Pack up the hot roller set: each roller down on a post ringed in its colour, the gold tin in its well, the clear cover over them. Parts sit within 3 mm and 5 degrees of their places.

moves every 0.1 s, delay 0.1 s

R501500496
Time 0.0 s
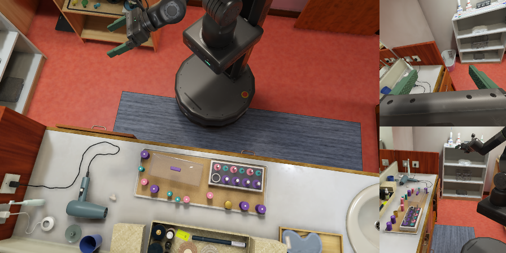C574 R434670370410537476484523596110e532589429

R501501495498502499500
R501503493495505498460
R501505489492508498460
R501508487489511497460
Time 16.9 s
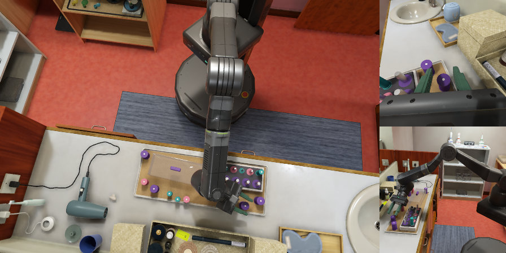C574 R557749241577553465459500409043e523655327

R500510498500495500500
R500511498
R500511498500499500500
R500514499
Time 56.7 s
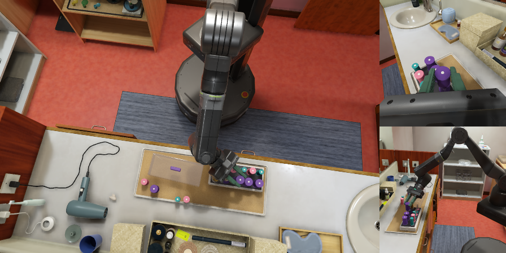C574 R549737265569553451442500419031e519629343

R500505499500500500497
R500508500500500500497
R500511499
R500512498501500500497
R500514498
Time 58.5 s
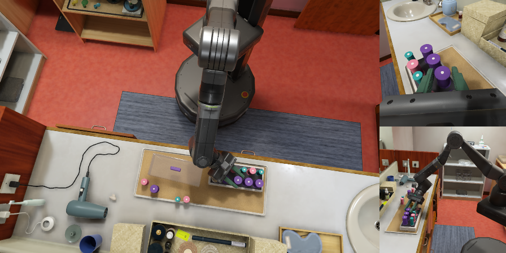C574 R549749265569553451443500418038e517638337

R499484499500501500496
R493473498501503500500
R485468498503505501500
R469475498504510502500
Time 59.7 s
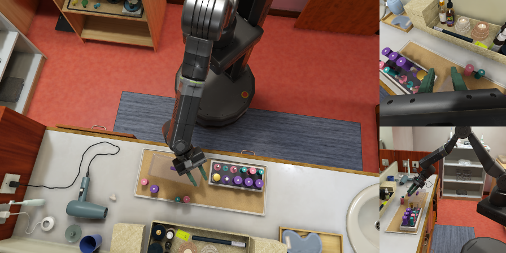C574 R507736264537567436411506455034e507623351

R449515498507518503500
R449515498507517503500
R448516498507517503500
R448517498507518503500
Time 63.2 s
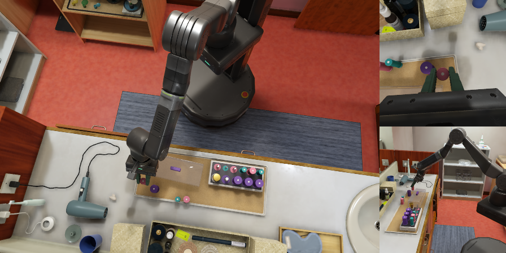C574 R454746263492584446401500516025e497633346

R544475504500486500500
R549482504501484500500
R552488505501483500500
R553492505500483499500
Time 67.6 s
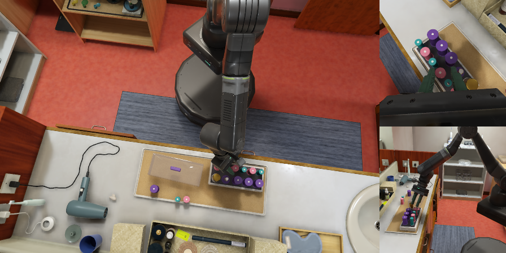C574 R543738277543583465437500423043e529619352

R450499486496494493500
R450503486496494493500
R450506486496494493500
R450508486496494493500
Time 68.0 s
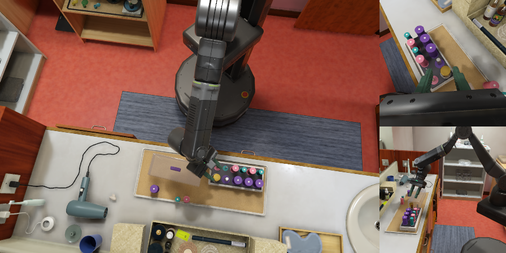C574 R522735271554576465444502417042e513624349

R450511486496494494500
R451512486496494494500
R451513486496494493500
R451514486496494493500
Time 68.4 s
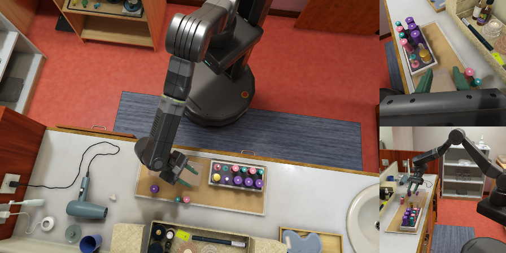C574 R500739265565568466452502412042e496638343

R451516487496494494500
R453517487496495494500
R457517487497495494500
R463516489497496495500
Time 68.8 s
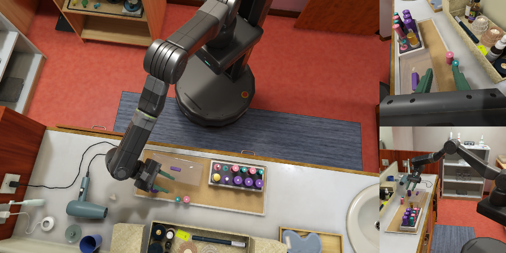C574 R479744260574559469461501408042e480659338

R473514491497497496500
R482510493
R491506495
R497503497500500499500
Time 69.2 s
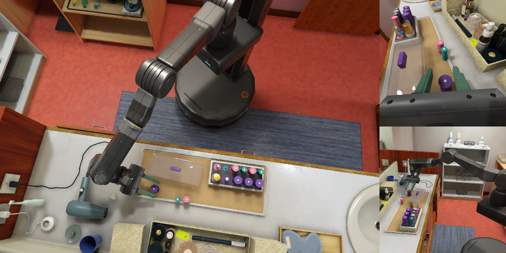C574 R466750257579554471466500406042e472678337

hold
R499502498500500500500
R499503497
R499507497
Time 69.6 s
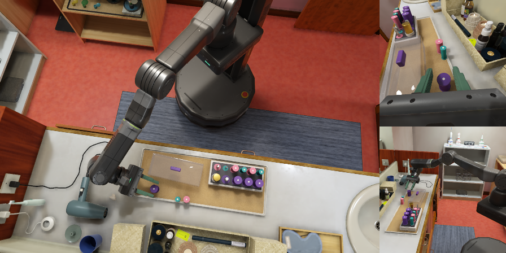C574 R466750257580553471466500406042e472679337

R499511497
R499514497
R499516497
R499514498
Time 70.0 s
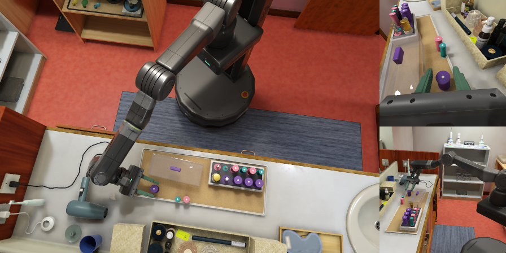C574 R466753257580553471466500406042e472682337

R499510498
hold
hold
R499502497500500500485
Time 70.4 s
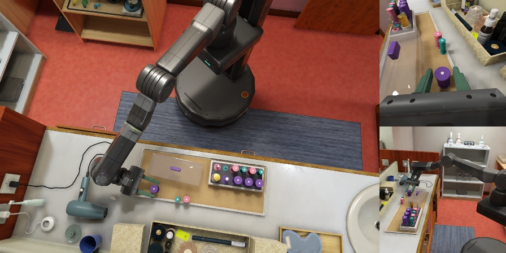C574 R466757257580553471466500406042e471685336

hold
hold
hold
hold
hold
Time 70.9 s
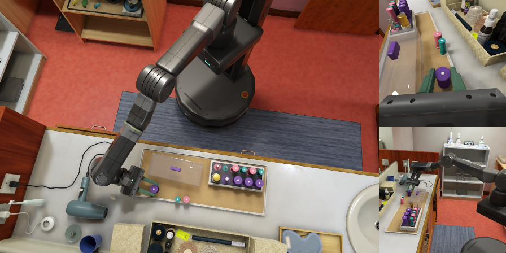C574 R466757257580553471466500406031e471685336

R499501498
R501494498
R504486499
R513476500
R522470501500499500500
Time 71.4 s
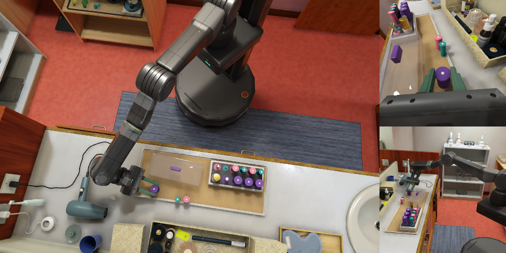C574 R467753257580553471465500406031e472681337

R533469502
R541473503501498500500
R546477504
R547482505500498500500
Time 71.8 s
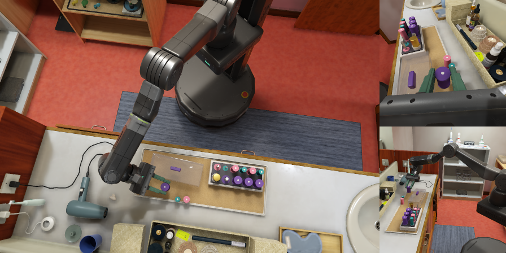C574 R481740259580553472467500406031e480661338

R549486505500498500500
R550489505500498500500
R551492505500498500500
R551496505501498500500
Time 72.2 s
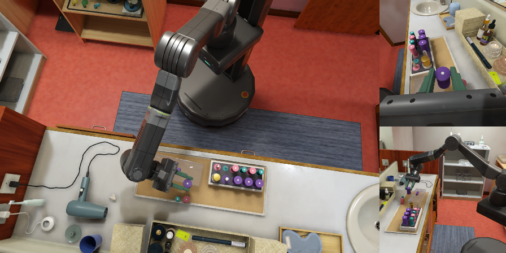C574 R503732262580553474469499405031e492646339

R551501505501498500500
R550505505500498500500
R545509504500498499500
R537513503
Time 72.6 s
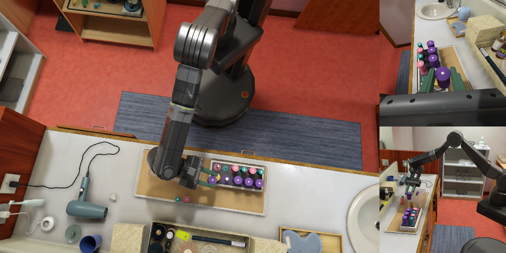C574 R526731265581553476472499404031e504638340

R526514502500499500500
R516511501
R508507499
hold
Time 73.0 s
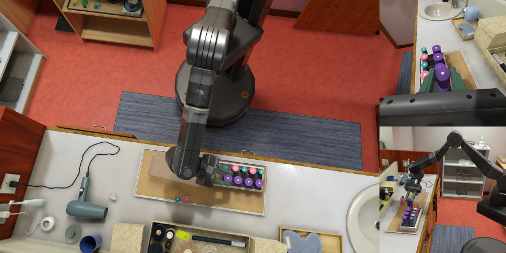C574 R538736267582553477473500404031e511638338

hold
hold
R500505499
R500508500
R500511499
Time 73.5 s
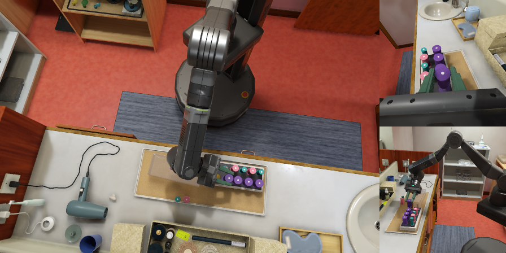C574 R539737267582553477473499404031e511638338

R499512498
R499514498
R500515498
R500517498
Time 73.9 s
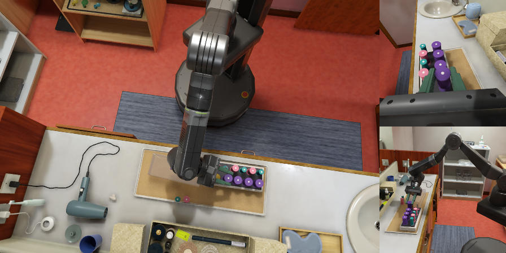C574 R539741267582553477474500404031e510641336

R500518499
R499514499
R499508498500500500510
R500504498500500500506
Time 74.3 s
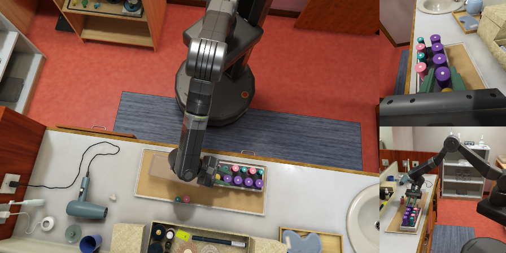C574 R539748267582553477473500404031e510645334

hold
R500503499
hold
hold
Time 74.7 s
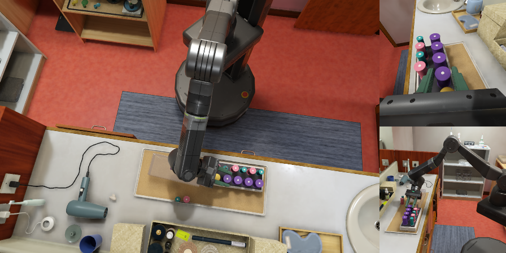C574 R539748267582553477473499404037e510646334

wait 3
R500495498
R499488498
R496479497
R489475494501501500492
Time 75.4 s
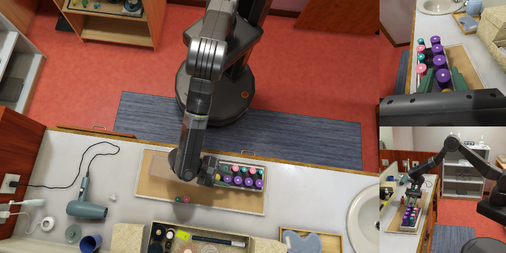C574 R539745267582553477473499404037e510643335

R475483488501502501500
R462496483501503501500
R456507480501504501500
R456512480500505501500
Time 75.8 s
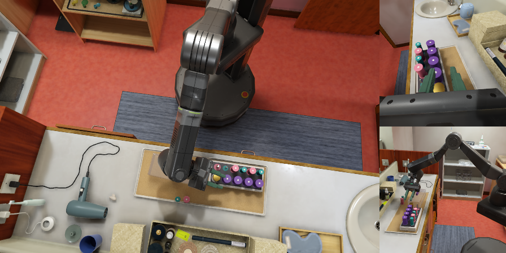C574 R528737263580554475471500404029e506642337

R456515480500505501500
R457516480501505501500
R457517481501505501500
R459517482500504502500
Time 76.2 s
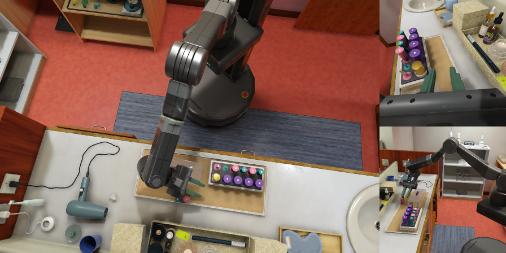C574 R509743255578556470464500407029e496652334

R464516484500503501500
R470514486500503501500
R479511489500503501500
R486508492
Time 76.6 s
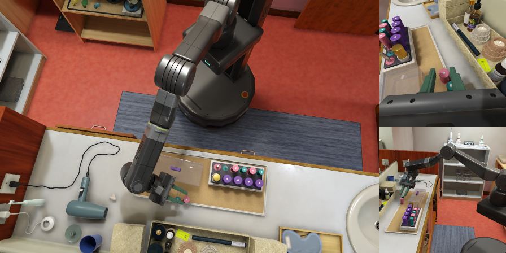C574 R493749248575557467459500409029e488664332

R493505495
hold
hold
hold
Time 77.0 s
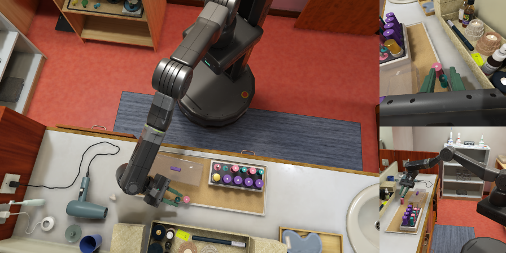C574 R489750247574557465458500409029e486668332

R500506498
R500511498
R500515498
R499516498
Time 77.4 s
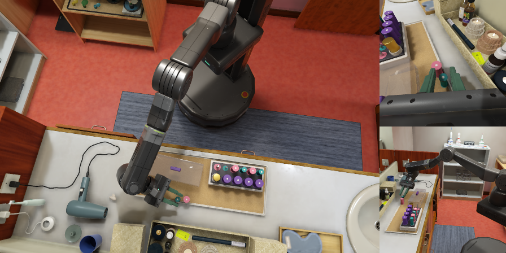C574 R490753247574557465458500409029e486669332

R499514498
R499510498501501500500
hold
R500503498500500500500
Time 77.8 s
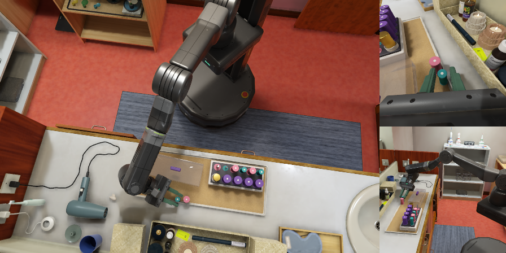C574 R489757247574558465457500410029e486672331

R500503498500500500486
hold
hold
hold
R499500498
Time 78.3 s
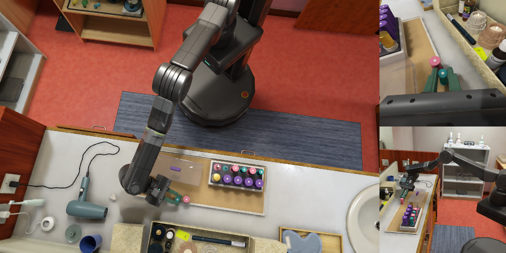C574 R490757247574557465457500410019e486672331

R499493498
R500484498
R501471499
R504462501500499500500
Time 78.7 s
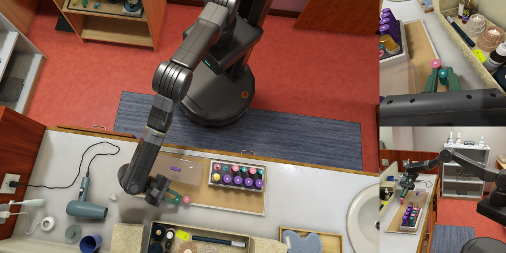C574 R490753247574557465457500410019e486669332

R517463509500497500500
R532472518500495500500
R542482524500493500500
R544491526501492500500
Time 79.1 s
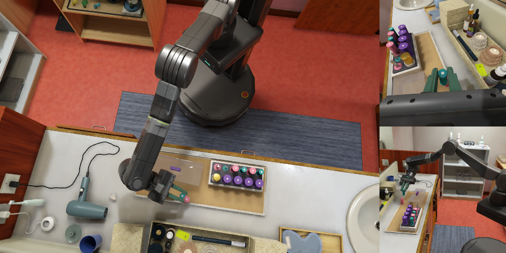C574 R497737252575557467461500408019e491653336

R546496527501492500500
R546499528500493500500
R546502528500493499500
R544503527501493499500
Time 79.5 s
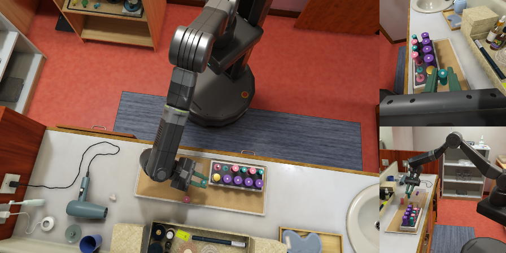C574 R518734265578558476471499404019e501640340

R540505524501493500500
R533506520500494500500
R522506513500496500500
R513506507
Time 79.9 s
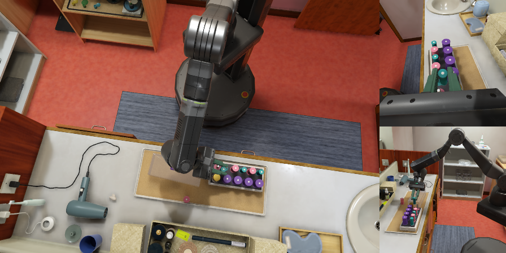C574 R535735276580557484480500402019e510633342

R506505502501499500500
hold
hold
hold
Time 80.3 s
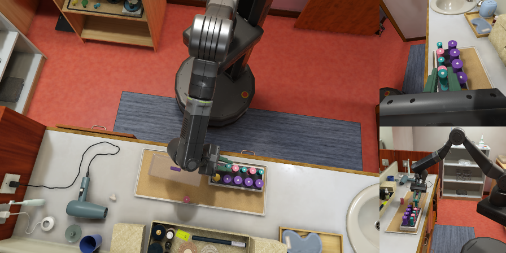C574 R539736279581557486482500402019e512633342

R500505499
R500509499
R500511499
R500512498
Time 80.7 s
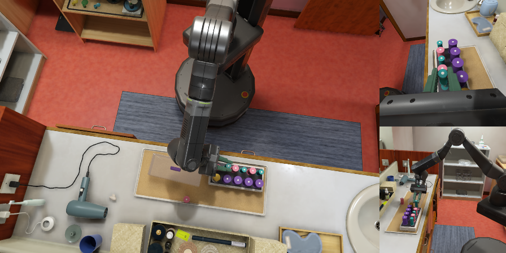C574 R539738279581557486482500402019e512634341

R500513498
R500516499
R500518499
R500518498
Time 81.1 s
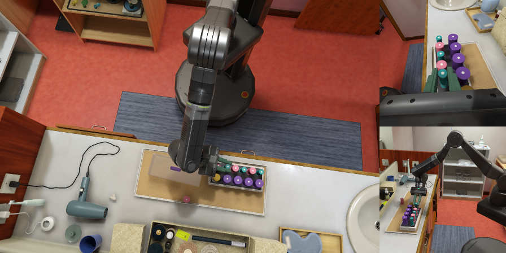C574 R539744279581557486482500402019e511637339

R500513498
R499508498500500500510
R499504499500500500506
hold
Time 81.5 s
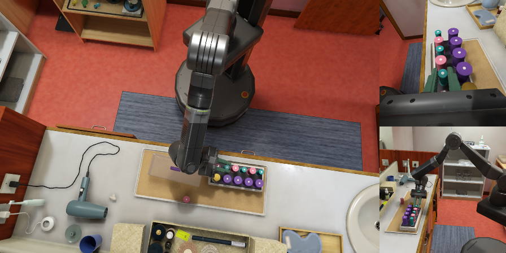C574 R539748279581557486482500402019e511641337

hold
hold
R500502498
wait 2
R500495498
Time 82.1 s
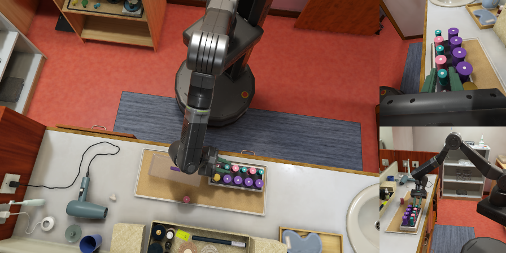C574 R539748279581557486482500402025e511641337

R500487498
R498476498
R495470495500501500510
R483474485500504500500
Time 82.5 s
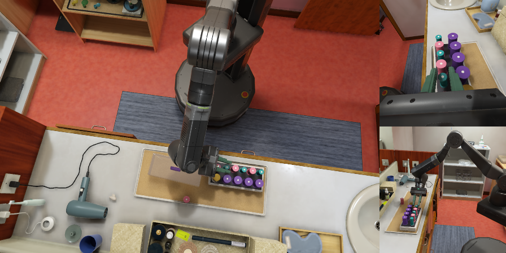C574 R539742279581557486482500402025e511636339

R470486475500508500500
R463501469500509500500
R462512468500509500500
R462518469500509500500
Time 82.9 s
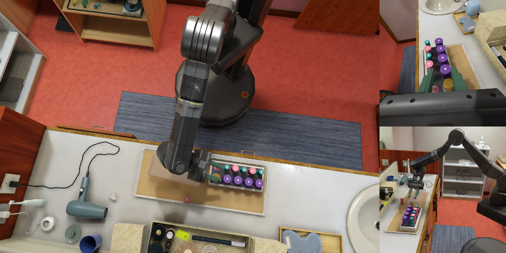C574 R527734270579558478473500404035e506636341

R463521470500510500500
R464523470500509500500
R465523471500509500500
R469521474500508500500
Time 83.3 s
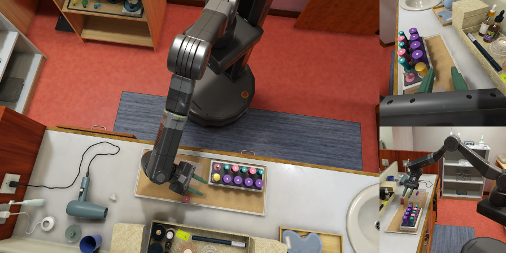C574 R511742257575558467460500408035e498648336

R474517478499507500500
R482513484499505500500
R488509489500503500500
R494505494
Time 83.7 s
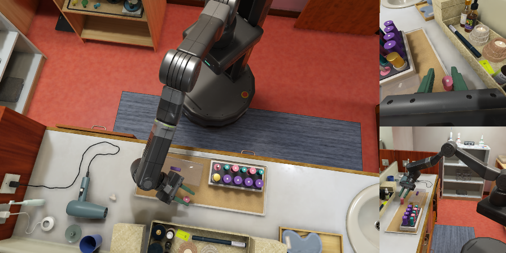C574 R500749248572557460451500413035e492659333

R498503497
hold
hold
R500506498
R500510498
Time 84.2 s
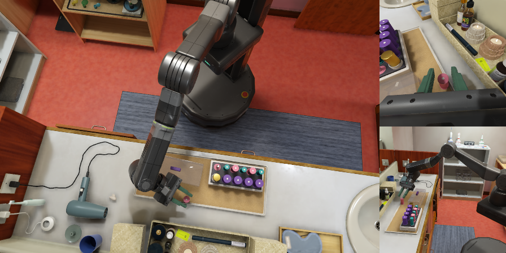C574 R498750246571557459450500413035e492660332

R500514498
R499516498
R499513498500501500500
R500509498
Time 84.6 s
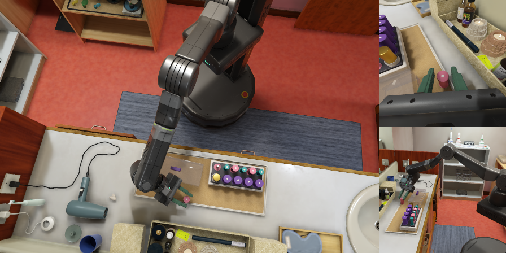C574 R498755246571557459450500413035e491663331

R500505499
hold
R499502498
R500502498500500500486
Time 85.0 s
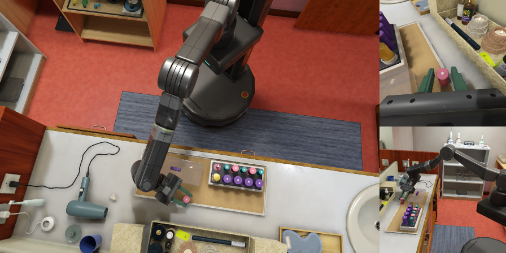C574 R498757247571557458449500414035e491664331

hold
hold
hold
R500501498
R501495500501499500500
